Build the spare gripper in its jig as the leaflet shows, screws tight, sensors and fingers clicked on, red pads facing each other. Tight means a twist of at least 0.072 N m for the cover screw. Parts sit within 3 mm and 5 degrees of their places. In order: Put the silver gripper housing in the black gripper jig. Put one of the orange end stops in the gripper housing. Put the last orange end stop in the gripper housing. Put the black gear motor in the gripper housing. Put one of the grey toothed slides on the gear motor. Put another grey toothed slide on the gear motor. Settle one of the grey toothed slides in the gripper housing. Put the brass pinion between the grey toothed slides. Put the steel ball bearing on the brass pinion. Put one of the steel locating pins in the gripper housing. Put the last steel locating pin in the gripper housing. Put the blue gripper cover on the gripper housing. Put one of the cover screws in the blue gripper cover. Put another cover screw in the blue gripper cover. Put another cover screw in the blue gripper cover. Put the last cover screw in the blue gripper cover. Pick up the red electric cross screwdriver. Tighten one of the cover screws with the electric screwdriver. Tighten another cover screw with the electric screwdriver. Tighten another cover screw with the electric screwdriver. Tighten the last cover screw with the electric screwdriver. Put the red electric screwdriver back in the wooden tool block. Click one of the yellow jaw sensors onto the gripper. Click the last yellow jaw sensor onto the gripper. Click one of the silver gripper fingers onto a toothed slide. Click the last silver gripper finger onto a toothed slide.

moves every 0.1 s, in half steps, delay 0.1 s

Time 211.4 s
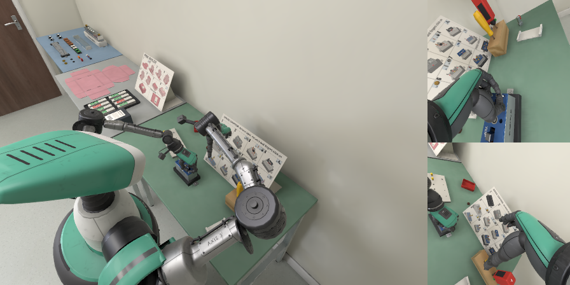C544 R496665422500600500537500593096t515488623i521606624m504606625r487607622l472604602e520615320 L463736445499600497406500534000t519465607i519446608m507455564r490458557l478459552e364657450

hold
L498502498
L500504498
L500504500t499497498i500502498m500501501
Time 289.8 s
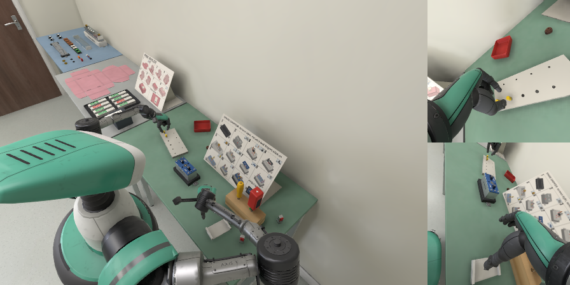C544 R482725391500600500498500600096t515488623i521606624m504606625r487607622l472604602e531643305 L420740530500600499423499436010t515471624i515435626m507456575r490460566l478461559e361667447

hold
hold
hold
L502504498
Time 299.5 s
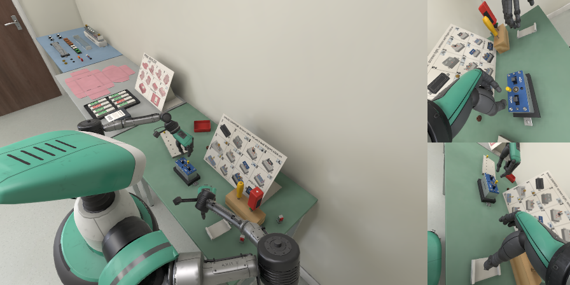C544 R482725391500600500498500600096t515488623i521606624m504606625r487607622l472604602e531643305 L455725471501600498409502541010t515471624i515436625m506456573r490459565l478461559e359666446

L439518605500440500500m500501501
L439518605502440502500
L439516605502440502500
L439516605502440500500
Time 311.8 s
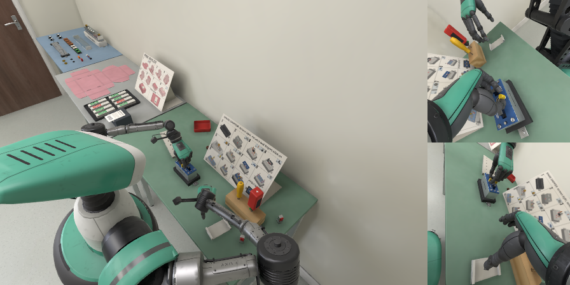C544 R482725391500600500498500600096t515488623i521606624m504606625r487607622l472604602e531643305 L454731454499600502437498578010t514471624i515436625m506456571r490459563l478460557e364672446

L510448500500480500500m500500502r500500502
L518454498500460498500m500500502
L526466498500448498500m500500502l501500501
L528480496500442498500m500500502r500501501
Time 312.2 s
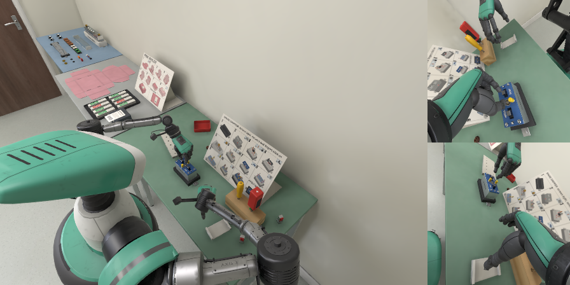C544 R482725391500600500498500600096t515488623i521606624m504606625r487607622l472604602e531643305 L457721454499600502419498559009t514471624i515436625m506456573r490459565l478460558e361667447

L526486496500442498500
L524488496498446496500l500501501
L520490496500454496500
L518492496500464498500
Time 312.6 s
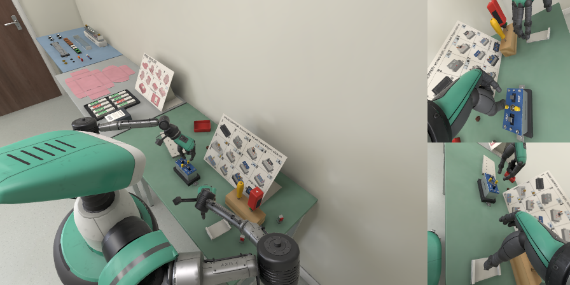C544 R482725391500600500498500600096t515488623i521606624m504606625r487607622l472604602e531643305 L462719453500600500404499527009t514471624i515436625m506456574r490460566l479461559e358665446

L514492498500472500500
L510494498500478498500
L506496500500488498500
hold
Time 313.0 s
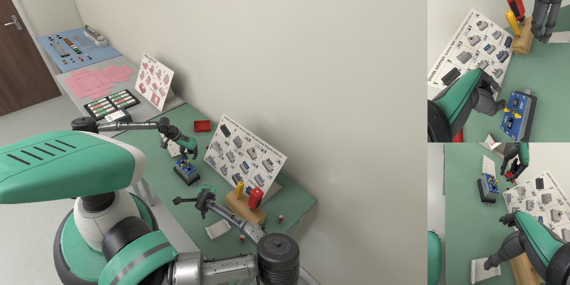C544 R482725391500600500498500600096t515488623i521606624m504606625r487607622l472604602e531643305 L465718452500600500400500508009t514471624i515436625m506456574r490460566l478461560e358664446

hold
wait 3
L498500498
hold
L498500500
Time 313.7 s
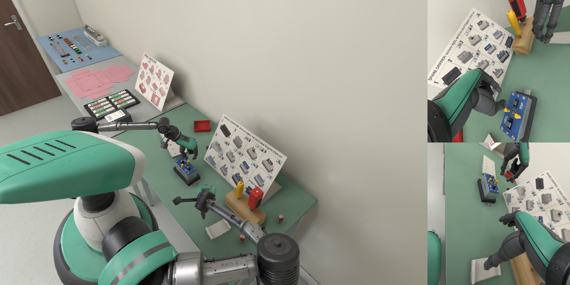C544 R482725391500600500498500600096t515488623i521606624m504606625r487607622l472604602e531643305 L465718452500600500400500507009t514471624i515436625m506456574r490460566l478461560e357664446

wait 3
Ri499500500m500495500r500499500
Ri497500500m500471496r500482501l500494503
Ri496500500m501446477r501452490l503467506
Ri495500500m502447460r502438461l507440489
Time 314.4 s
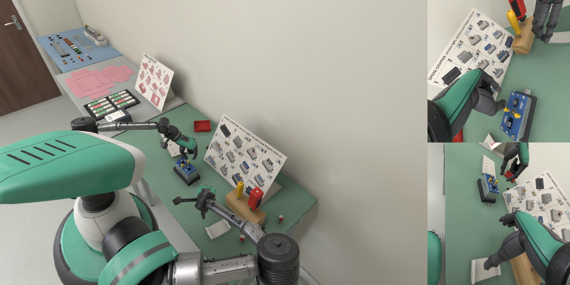C544 R482725391500600500498500600096t515488623i520606624m504597625r487602622l472603603e531643305 L465718453500600500400500507009t514471624i515436625m506456574r490460566l478461560e357664446

Rm502469455r502456449l507443460
Rm501490471r502482460l503470455
Rr501497483l500496471
Rr500500496l500502489
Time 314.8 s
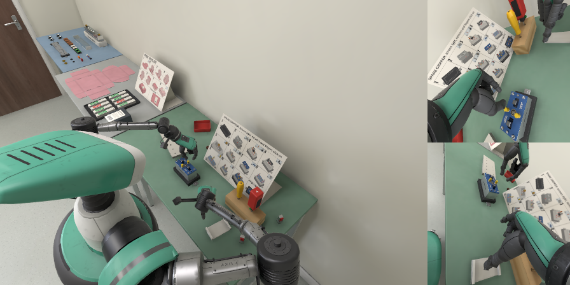C544 R482725391500600500498500600072t515488623i515605624m506544576r490540572l479538567e531643305 L465718453500600500400500507009t514471624i515436625m506456574r490460566l478461560e357664446

Rr500500495l501500495
hold
R504500498500496500500t500505502i500489502r500500497
R512502492500490500500t500511502i500483502
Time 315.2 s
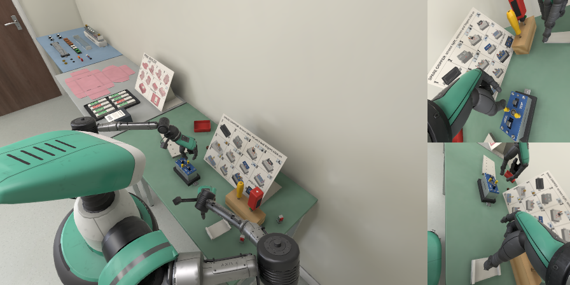C544 R482725391500600500498500600072t515488623i515605624m506544575r490540566l479539559e531643304 L465718453500600500400500507009t514471624i515436625m506456574r490460566l478461560e357664446

R520504486500484500500t500511501i500484501
R528506482500476500500t500512500i500489500
R536508476498470500500t500510500i500489500
R544510472498464500500t500511500i500488500e498472468
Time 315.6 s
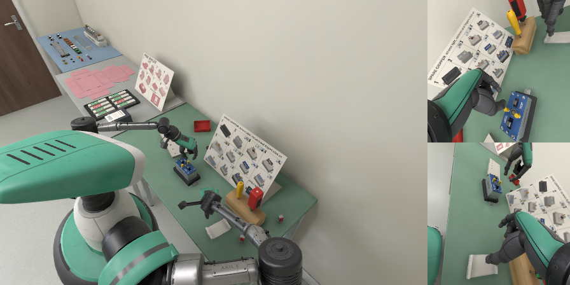C544 R487727388500600500483500599048t515502625i515586626m506544575r490540566l479539559e531638299 L465718452500600500400500507009t514471624i515436625m506456574r490460566l478461560e357664446

R546510472500462500500t500511500i500489500e498482468
R544508474500464500500t500510500i500489500e500494466
R544508474500464500500t500510500i500494500e502520462 Le500502500
R546512472500460500500t500509500i500495500
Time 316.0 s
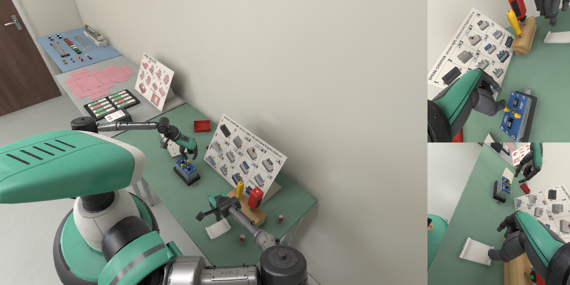C544 R497728382501600500458500591028t515515625i515572626m506544575r490540566l479539559e531638291 L465718453500600500400500507009t514471624i515436625m506456574r490460566l478461560e357664446

R548512468500456500500t500501500
R550510466500456500500t500503499i500492498m500500499r500500499
R552510465500456500500t500502500i500499500m501500500r500501500
R550510468500456500500t500504499i500498499
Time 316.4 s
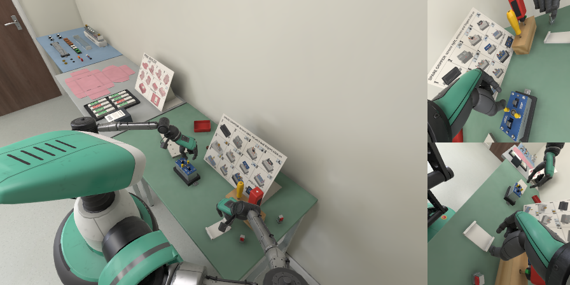C544 R506731376500600500435500576022t515519625i515568625m506544574r490540566l479539559e531645285 L465718452500600500400500507009t514471624i515436625m506456574r490460566l478461560e357664446

R548510470498456500500t500511498i501492498m500500498r500501498l500501499
R546510472498460500500t500501500i500501500m499500500r500499500l500500501
R542510476500464500500t500506499i500496499m499500499r500500499l500500499e502506514
R536510478500470500500t500497501i499507501m500500501r500500501l500500501e502502516
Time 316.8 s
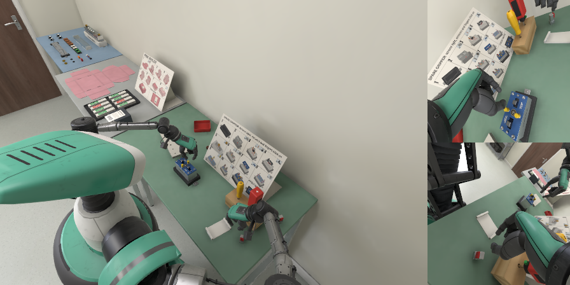C544 R517733369500600500415500552011t515527623i516562624m506544573r490540565l479539559e531650284 L465718453500600500400500507009t514471624i515436625m506456574r490460566l478461560e357664446

R532510480498474500500i499505501m500500501
R524516484498480498500
R516526490500486498500
R508524496500492500500
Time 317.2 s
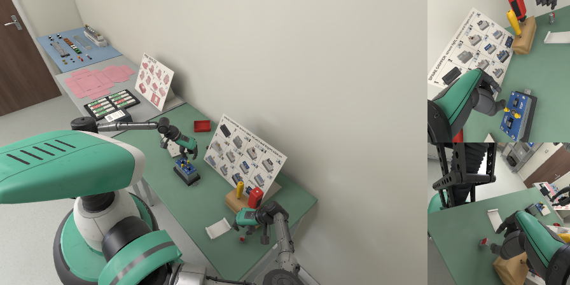C544 R524736365500600500406500533016t515525624i515569625m506544574r490540566l479539560e531652288 L465718452500600500400500507009t514471624i515436625m506456574r490460566l478461560e357664446

R504518498
R500510498
R500504500
hold
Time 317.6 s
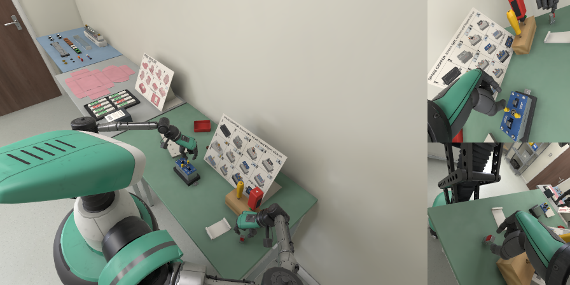C544 R524740364499600500405499531017t515525624i515569625m506544574r490540566l479539560e531654289 L465718453500600500400500507009t514471624i515436625m506456574r490460566l478461560e357664446

hold
R494506504500502498500 L500500500
R490514508500504498500
R492520506
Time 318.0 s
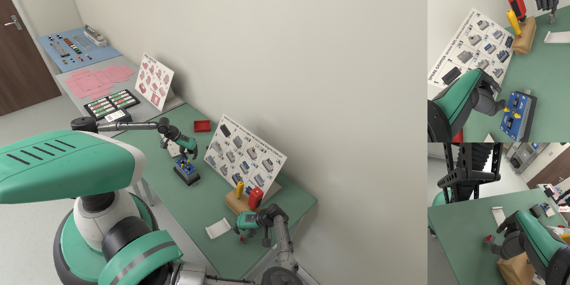C544 R524741365500600500405500532017t515525624i515569625m506544574r490540566l479539560e531654289 L465718452500600500400500507009t514471624i515436625m506456574r490460566l478461560e357664446

R496522500
R500522500
R502520500
R500516500
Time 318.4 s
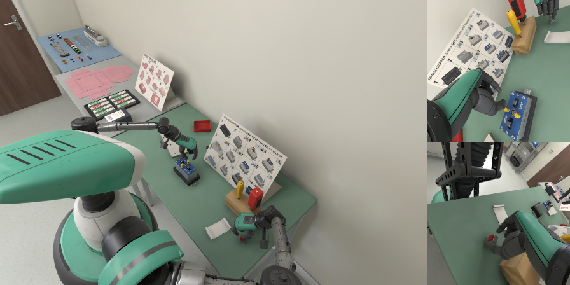C544 R523746365500600500406500533017t515525624i515569625m506544574r490540566l479539560e531657291 L465718452500600500400500507009t514471624i515436625m506456574r490460566l478461560e357664446

R500512500t500503500i500497500
R500508500t500505500i500495500
Rt500505500i500495500
Rt500504500i500495500
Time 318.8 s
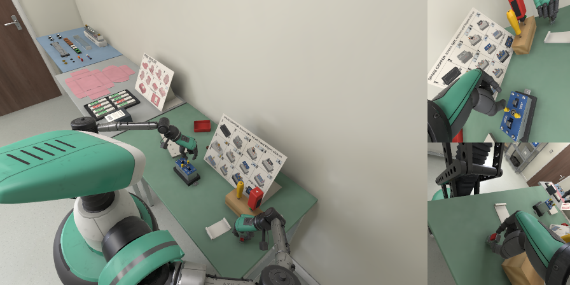C544 R523748365500600500406500533011t515529624i515565625m506544574r490540566l479539560e531658291 L465718453500600500400500507009t514471624i515436625m506456574r490460566l478461560e357664446

Rt500504500i501495500
Ri501495500
Rt500499500i501494500
Rt500510497i501489496m500500499r500500499l500500499
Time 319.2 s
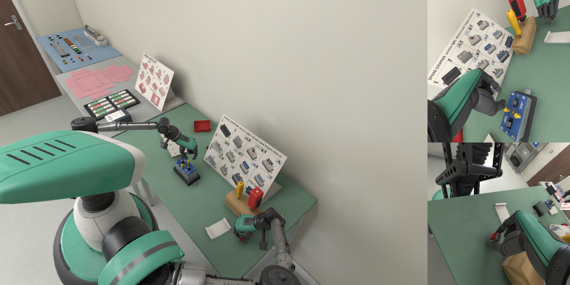C544 R523748365500600500406500533007t515531625i516561626m506544574r490540566l479539560e531658291 L465718452500600500400500507009t514471624i515436625m506456574r490460566l478461560e357664446

Rt502522492i503480491m500500497r500500497l500500497
Rt504532486i505473486l501500497
R500496500i505474487m500500497r500500497e502490504
R498478500500504500500m500500497r500500497l501501498
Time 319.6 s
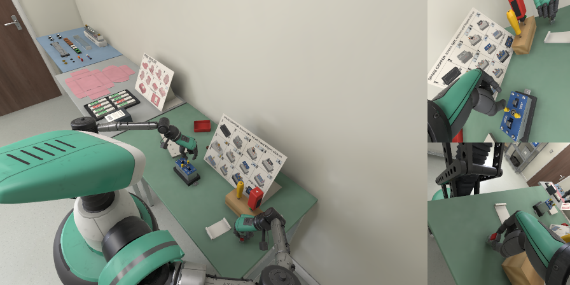C544 R523748365500600500406500533004t515532624i516558625m506544572r490540563l479539557e531658291 L465718452500600500400500507009t514471624i515436625m506456574r490460566l478461560e357664446

R498460502500510500500i505473487m500500497l501500498
R494448508500524500500t504529488m500500497r500500497l500500498
R490446514500540500500m500500497r500500497l500500498
R486446516500552500500
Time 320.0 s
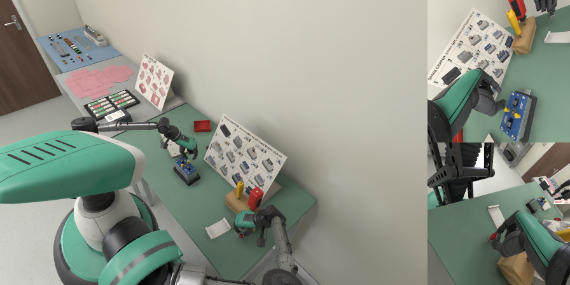C544 R522738367501600500413501549004t515533624i516559625m506544568r490540560l479540554e531652286 L465718453500600500400500507009t514471624i515436625m506456574r490460566l478461560e357664446

R486448516500558500500m500500497r500501497l500501498e494466456
R486446518500560502500e492464460
R486448520500560502500m500500497l500501498e492464466
R484448520500560500500
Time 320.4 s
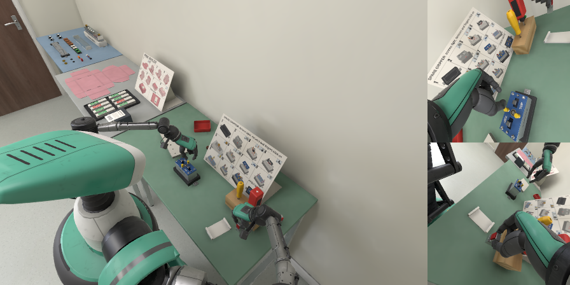C544 R519727371500600499442501582004t515533624i516559625m506544565r490541557l479541552e529645277 L465718453500600500400500507009t514471624i515436625m506456574r490460566l478461560e357664446

R482452518500560500500m500501498r499501499l500501499e492474474
R482452522502562500500e492478482
R480460524500562502500e498490494 Le502496502
R478466528498560502500e504494508
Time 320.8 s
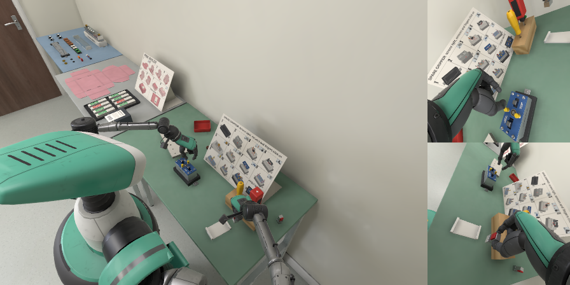C544 R516718375500600499478501597005t515533624i516559625m506545563r490542556l478542551e528640274 L465718452500600500400500508009t514471624i515436625m506456574r490460566l478461560e357664446

R478470534500562500500e508492526
R472484536500562500500e512496546
R470492540500562500500e515498564
R468490546502562500500
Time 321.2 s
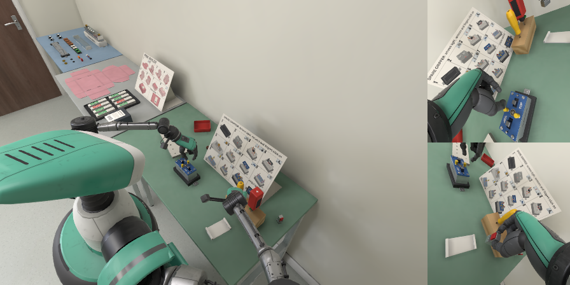C544 R510713382499600499522502597005t515533624i516559625m506545563r490542556l478542551e529639279 L465718452500600500400500507009t514471624i515436625m506456574r490460566l478461560e357663446

R468496546500562500500
R466498546500560500500
R464500544500560500500
R466500540500556500500
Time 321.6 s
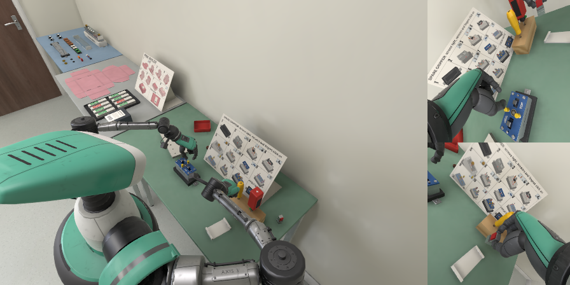C544 R503712393499600500567501574005t515533624i516559625m506545563r490542556l478542551e531640305 L465718453500600500400500507009t514471624i515436625m506456574r490460566l478461560e357664446

R470502536500550500500e481506596
R476500532500540500500e477502582
R480500526498534500500
R486500518498526500500
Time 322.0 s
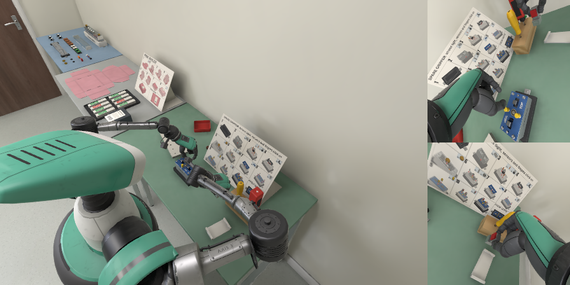C544 R497713400499600499587501549005t515533624i516559625m506545563r490542556l478542551e527642322 L465718453500600500400500508009t514471624i515436625m506456574r490460566l478461560e357664446

R490498512500518500500
R494500506500510500500
R498500502
hold
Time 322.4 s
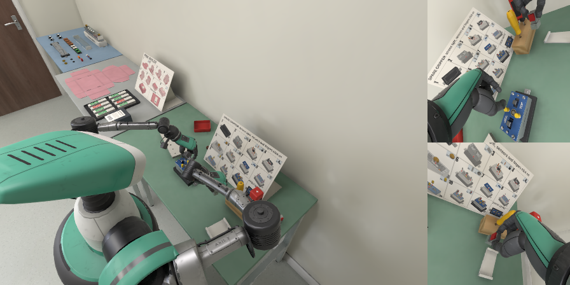C544 R496713402499600499591501541005t515533624i516559625m506545563r490542556l478542551e525643327 L465718453500600500400500507009t514471624i515436625m506456574r490460566l478461560e357664446

hold
B500501501
B503508509
B508521524
B513535539
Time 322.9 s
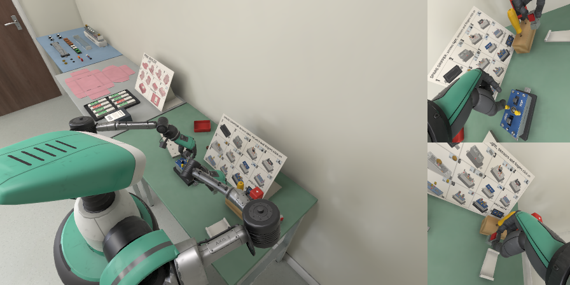C544 R493712407498600500590501545005t515533624i516559625m506545563r490542556l478542551e524643334 L460717456500600501400500504009t514471624i515436625m506456574r490460566l478461560e352664448

B516546550
B518551556
B518551556
B516544549
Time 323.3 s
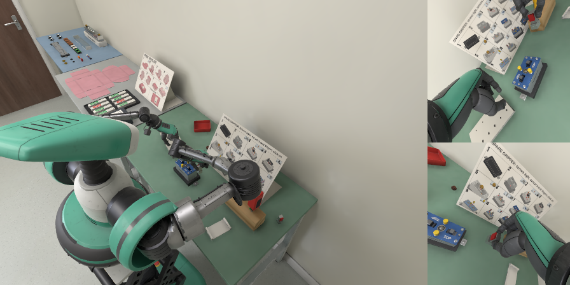C544 R471713441499600498581502558005t515533624i516559625m506545563r490542556l478542551e515643371 L431719485500600500401500488009t514471624i515436625m506456574r490460566l478461560e327664457

B512533537
Rt505529488r500501499 B507519522
hold
hold
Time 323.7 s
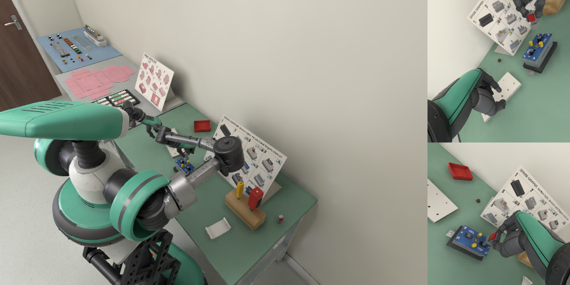C544 R460713453499600498577501564005t516533624i516559625m506545563r490542556l478542551e508643387 L416718494501600500402501481009t514471624i515436625m506456574r490460566l478461560e315664459

hold
hold
hold
hold
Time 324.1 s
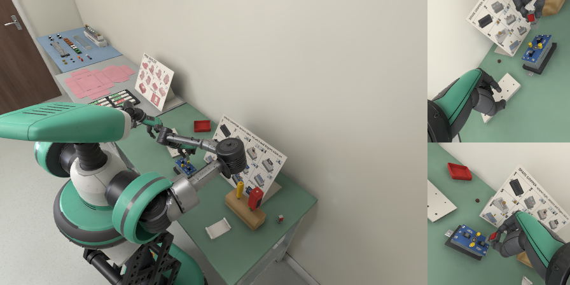C544 R461712452499600499577501564005t516533624i516559625m506545563r490543556l478542551e509643387 L418718493500600501402500481009t514471624i515436625m506456574r490460566l478461560e315664459

hold
hold
hold
hold
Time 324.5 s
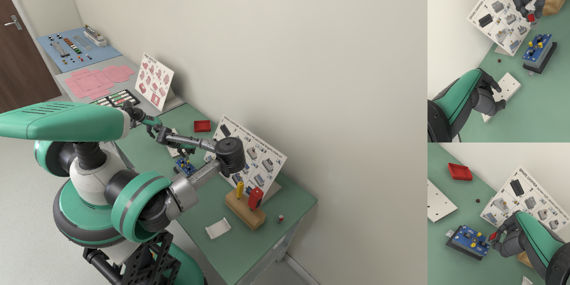C544 R461712453499600499577501564005t517533624i516559625m506545563r490543556l478542551e509643387 L417718493500600500402500481009t514471624i515436625m506456574r490460566l478461560e315664459

R498512502
R498526502
R498536500
R500536498
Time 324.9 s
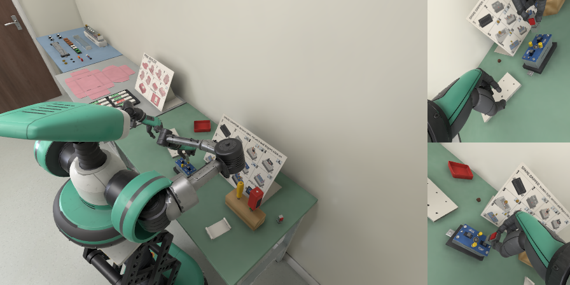C544 R461717453499600499577501564005t517533624i516559625m506545563r490543556l478542551e508645388 L417718493500600500402500481009t514471624i515436625m506456574r490460566l478461560e315664459

R500530498
R500522500
R500512500
hold
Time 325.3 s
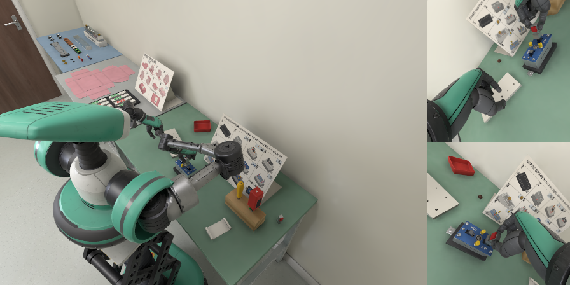C544 R461722453499600499577502564005t517533624i516559625m506545563r490543556l478542551e508648388 L417718493500600500402500481009t514471624i515436625m506456574r490460566l478461560e315664459

hold
R504504494504500498500
R506508490504498494500
R506510492
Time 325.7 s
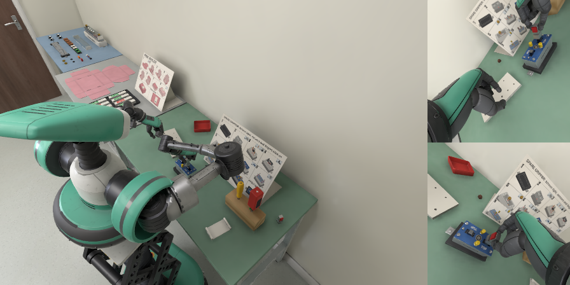C544 R462723452501600501577499564005t517533624i516559625m506545563r490543556l478542551e508648388 L417718493500600500402500481009t514471624i515436625m506456574r490460566l478461560e315664459

R502508496502498498500
R500506498
hold
hold
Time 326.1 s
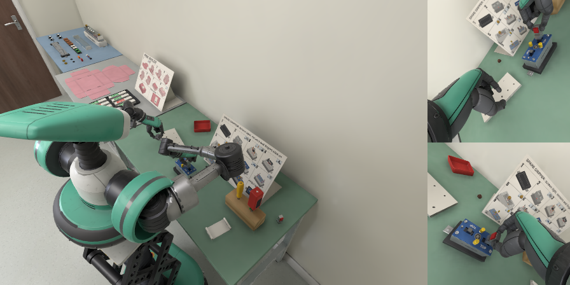C544 R462725451502600501576498565005t517533624i516559625m506545563r490543556l478542551e508649388 L417718493500600500402500481009t514471624i515436625m506456574r490460566l478461560e315664459

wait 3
R502502500
R502504500
R500506500e496498504
R500506500
R500506500t502529488
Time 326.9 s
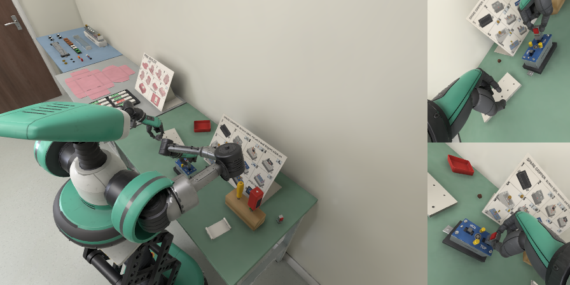C544 R462726451502600501576498565005t517533624i516559625m506545563r490543556l478542551e508649388 L417718493500600500402500481009t514471624i515436625m506456574r490460566l478461560e315664459

R500508500
R500508500
R500508500
R500508500
